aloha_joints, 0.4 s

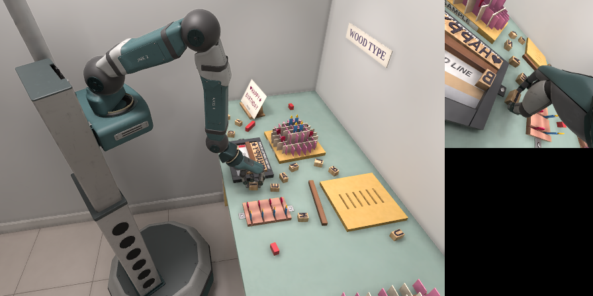R joints 50 60 123 -43 -9, 359 -340 26, -3 -10 -99, 73 -68 4, 14, tips 15 27 124, 15 68 125, 6 44 66. Torso joints 817. Base. Camera -128 -844 824, 44 61 -66, 79 -62 -5
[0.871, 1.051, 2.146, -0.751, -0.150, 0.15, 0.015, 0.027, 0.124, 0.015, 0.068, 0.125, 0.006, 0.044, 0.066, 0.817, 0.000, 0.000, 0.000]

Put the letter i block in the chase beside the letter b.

[0.818, 0.962, 2.239, -0.805, -0.154, 0.00, 0.017, 0.043, 0.119, 0.017, 0.052, 0.121, 0.006, 0.045, 0.064, 0.817, 0.000, 0.000, 0.000]
